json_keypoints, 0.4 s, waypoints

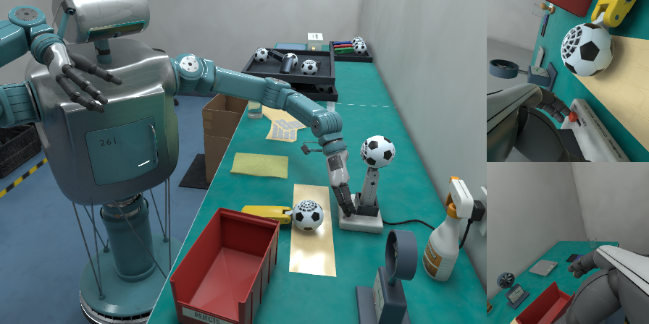R 417 -75 411, 43 71 -56, 84 -54 -3, 96, tips 15 -12 123, 21 106 124, 4 106 125. L 637 447 52, 34 33 -88, -71 71 -1, 72, tips 15 -4 125, 21 -91 125, 4 -90 125. Camera 1132 -248 649, -71 49 -51, 57 82 0
{"right": {"points": [365.1, -159.7, 477.9, 368.0, -43.7, 412.4, 465.8, -106.0, 409.0], "thumb": [15.0, -12.0, 123.1], "index": [21.2, 105.6, 124.3], "middle": [4.0, 106.3, 125.3]}, "left": {"points": [596.5, 407.6, 157.3, 604.5, 479.6, 51.2, 669.5, 414.9, 51.8], "thumb": [15.2, -4.0, 124.5], "index": [21.0, -91.4, 125.0], "middle": [4.2, -90.0, 125.3]}}

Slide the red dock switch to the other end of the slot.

{"right": {"points": [365.1, -159.6, 477.8, 368.0, -43.6, 412.2, 465.8, -106.0, 408.8]}, "left": {"points": [577.8, 417.5, 161.7, 589.1, 492.9, 58.2, 654.3, 427.9, 58.9], "thumb": [15.3, -2.8, 124.4], "index": [21.1, -90.3, 125.2], "middle": [4.2, -90.1, 125.3]}}
